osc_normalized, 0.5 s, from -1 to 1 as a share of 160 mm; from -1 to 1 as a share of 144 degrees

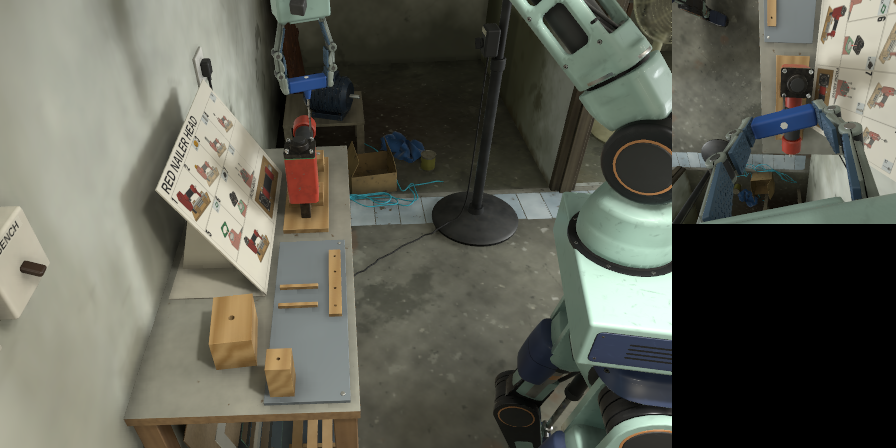R 557 -324 329, 0 0 -100, 88 48 0, 75. Base. Camera 293 633 783, 17 -75 -64, -98 -19 -4

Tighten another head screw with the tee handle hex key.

[0.005, -0.004, -0.068, -0.001, 0.000, -0.169, 0.06, 0.000, 0.000, 0.000]
